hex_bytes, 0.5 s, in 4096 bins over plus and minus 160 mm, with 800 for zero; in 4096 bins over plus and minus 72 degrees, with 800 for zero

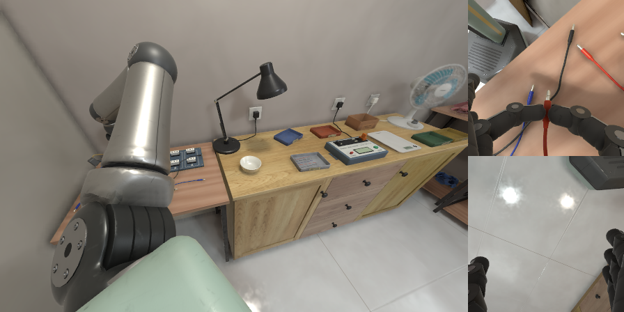R 482 557 -187, 0 100 0, -71 0 71, 126, tips 0 -75 145, 23 74 147, 0 74 147, -23 74 147. L -433 473 406, -2 88 -48, -87 22 45, 2, tips 0 11 129, 23 -79 145, 0 -8 130, -23 -85 142. Base. Head 45 38. Camera 552, 0 62 79, 100 0 0

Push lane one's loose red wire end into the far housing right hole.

7FE7FC8038008008000008008008008008008008008008008008008006F972B4286BA858D94FFF8007A77C280080080080087578F80082F81E800800800800800
